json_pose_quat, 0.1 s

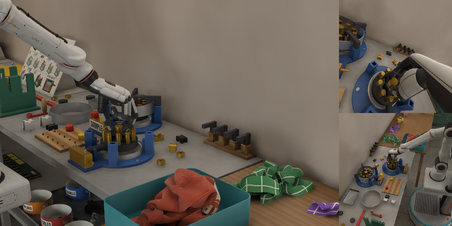R 558 -54 905, 4 -2 -100, 84 -55 4, 23, tips 22 44 176, 34 89 178, 9 88 178, -14 57 93, -30 55 84. Base. Camera -455 -1437 1513, 64 70 -31, 74 -68 -1
{"arm": {"position": [0.558, -0.054, 0.905], "rotation": [0.017, 0.879, 0.476, 0.012], "gripper": 0.023, "thumb": [0.022, 0.044, 0.176], "index": [0.034, 0.089, 0.178], "middle": [0.009, 0.088, 0.178], "ring": [-0.014, 0.057, 0.093], "little": [-0.030, 0.055, 0.084]}, "base": [0.000, 0.000, 0.000]}

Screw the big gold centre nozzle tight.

{"arm": {"gripper": 0.004, "thumb": [0.027, 0.085, 0.158], "index": [0.030, 0.068, 0.170], "middle": [0.008, 0.068, 0.168], "ring": [-0.014, 0.057, 0.090], "little": [-0.029, 0.056, 0.081]}}
